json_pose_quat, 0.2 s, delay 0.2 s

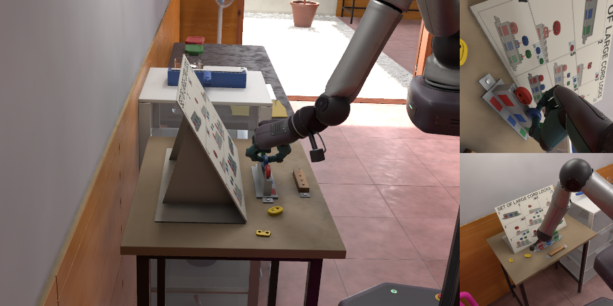R 494 225 835, 18 -54 -82, 97 22 7, 0, tips 17 35 106, 19 56 108, 7 44 63, -10 41 57, -22 42 51. Base. Camera 359 1542 1373, 15 -92 -37, -98 -18 4
{"arm": {"position": [0.494, 0.225, 0.835], "rotation": [0.254, 0.605, 0.737, -0.161], "gripper": 0.000, "thumb": [0.017, 0.035, 0.106], "index": [0.019, 0.056, 0.108], "middle": [0.007, 0.044, 0.063], "ring": [-0.010, 0.041, 0.057], "little": [-0.022, 0.042, 0.051]}, "base": [0.000, 0.000, 0.000]}

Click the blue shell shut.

{"arm": {"position": [0.494, 0.225, 0.839], "thumb": [0.019, 0.046, 0.100], "index": [0.021, 0.044, 0.101], "middle": [0.007, 0.045, 0.062], "ring": [-0.010, 0.043, 0.056], "little": [-0.021, 0.041, 0.052]}}
